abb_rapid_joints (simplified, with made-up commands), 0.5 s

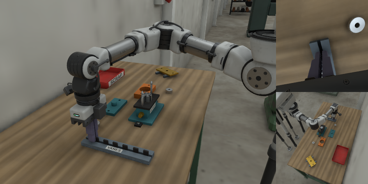R joints 27 99 -91 104 -81 87 -102, 687 213 909, 0 0 -100, -2 -100 0, 4. Torso joints 612. Base. Camera 347 662 1316, 35 -83 -43, -92 -38 -2
MoveAbsJ [26.8,99.3,-91.3,104.4,-81.3,86.5,-101.9], v10, fine, tool0;
g_MoveTo 3.7;
Set_torso [611.6];
Set_base [0.0,0.0,0.0];

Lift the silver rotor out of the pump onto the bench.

MoveAbsJ [26.9,99.4,-91.2,104.5,-81.1,86.6,-101.9], v10, fine, tool0;
g_MoveTo 14.7;
Set_base [-0.1,0.0,0.0];
